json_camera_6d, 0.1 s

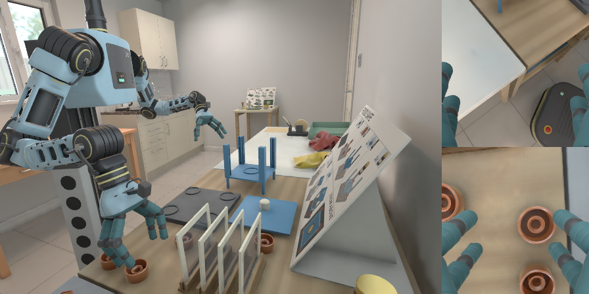R -159 199 460, 34 94 8, -50 26 -83, 69, tips 19 -43 131, 19 42 131, -19 42 131, -19 -42 131. L -48 -54 1043, 32 84 -45, -89 10 -44, 112, tips 19 66 131, 19 -66 131, -19 -66 131, -19 66 131. Base. Camera 349, -6 -96 -26
{"right": {"position": [-0.159, 0.199, 0.460], "rotation": [0.794, -0.240, -0.559, -0.503, 0.257, -0.825], "gripper": 0.069, "thumb": [0.019, -0.043, 0.131], "index": [0.019, 0.042, 0.131], "middle": [-0.019, 0.042, 0.131], "ring": [-0.019, -0.042, 0.131]}, "left": {"position": [-0.048, -0.054, 1.043], "rotation": [0.320, -0.538, -0.780, -0.893, 0.104, -0.438], "gripper": 0.112, "thumb": [0.019, 0.066, 0.131], "index": [0.019, -0.066, 0.131], "middle": [-0.019, -0.066, 0.131], "ring": [-0.019, 0.066, 0.131]}, "base": [0.000, 0.000, 0.000]}

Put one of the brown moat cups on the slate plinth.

{"right": {"position": [-0.158, 0.198, 0.454], "rotation": [0.794, -0.241, -0.558, -0.502, 0.257, -0.826], "gripper": 0.069, "thumb": [0.019, -0.043, 0.131], "index": [0.019, 0.043, 0.132], "middle": [-0.019, 0.043, 0.132], "ring": [-0.019, -0.043, 0.132]}, "left": {"position": [-0.048, -0.055, 1.043], "rotation": [0.319, -0.539, -0.780, -0.893, 0.104, -0.438], "gripper": 0.112, "thumb": [0.019, 0.066, 0.131], "index": [0.019, -0.066, 0.131], "middle": [-0.019, -0.066, 0.131], "ring": [-0.019, 0.066, 0.131]}, "base": [0.000, 0.000, 0.000]}
